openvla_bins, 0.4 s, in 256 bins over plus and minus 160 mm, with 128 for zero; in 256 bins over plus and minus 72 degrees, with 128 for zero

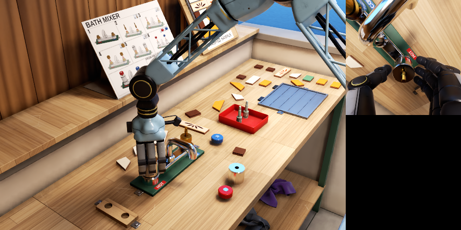R -73 149 1225, 1 87 49, 17 49 -86, 60, tips 0 -43 176, 30 40 178, 0 41 178, -30 40 178. Camera 820, -2 -87 -49

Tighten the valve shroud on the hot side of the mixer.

128 128 128 127 64 92 86 128 132 128 128 124 128 128 124 128 128 124 128
